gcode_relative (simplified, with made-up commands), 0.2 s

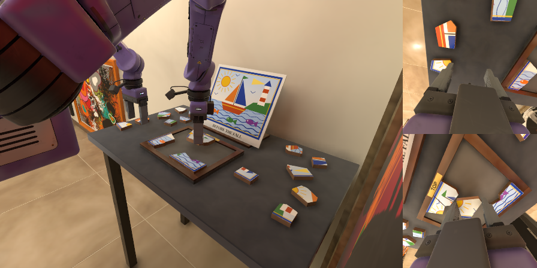R 492 -98 863, -1 -1 -100, -73 -68 1, 55. L 447 186 856, 1 -1 -100, 3 -100 1, 75. Base. Camera 31 -531 1179, 66 60 -44, 68 -73 2

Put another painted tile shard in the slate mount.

T1 G91 G1 X5.2 Y42.2 Z-1.3 A0.1 B0.0 C-12.0 S48.5
T2 G91 G1 X-13.9 Y32.0 Z-1.7 A0.3 B0.0 C0.8 S74.8
